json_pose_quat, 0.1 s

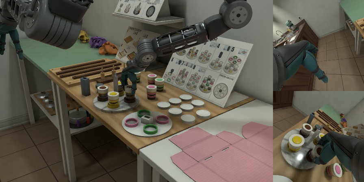R 342 -203 70, -1 0 -100, 91 -42 -1, 40, tips 15 18 124, 24 72 125, 6 73 125, -11 42 56. L 632 148 282, 0 0 -100, -100 0 0, 96, tips 15 12 123, 21 -106 124, 4 -106 125, -13 -107 122. Base. Camera -246 750 551, 46 -79 -40, -87 -50 -1
{"right": {"position": [0.342, -0.203, 0.070], "rotation": [0.002, -0.844, -0.536, 0.002], "gripper": 0.040, "thumb": [0.015, 0.018, 0.124], "index": [0.024, 0.072, 0.125], "middle": [0.006, 0.073, 0.125], "ring": [-0.011, 0.042, 0.056]}, "left": {"position": [0.632, 0.148, 0.282], "rotation": [0.000, 0.707, -0.707, 0.000], "gripper": 0.096, "thumb": [0.015, 0.012, 0.123], "index": [0.021, -0.106, 0.124], "middle": [0.004, -0.106, 0.125], "ring": [-0.013, -0.107, 0.122]}, "base": [0.000, 0.000, 0.000]}

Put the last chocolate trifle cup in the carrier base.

{"right": {"position": [0.342, -0.203, 0.063], "gripper": 0.025, "thumb": [0.017, 0.040, 0.120], "index": [0.023, 0.061, 0.122], "middle": [0.005, 0.061, 0.121]}}
